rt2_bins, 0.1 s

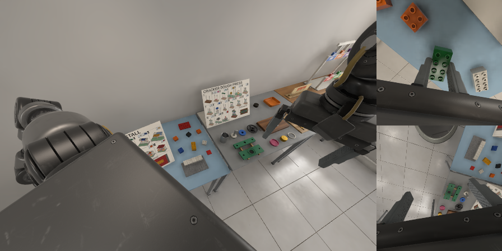R 383 -49 550, 0 0 -100, 0 100 0, 110. L -122 614 48, 0 1 -100, 9 -100 -1, 30. Base. Camera 111 49 806, 50 40 -77, 62 -78 0

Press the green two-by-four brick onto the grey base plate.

0 128 128 128 128 128 128 0 121 113 132 127 128 125 217 128 128 128
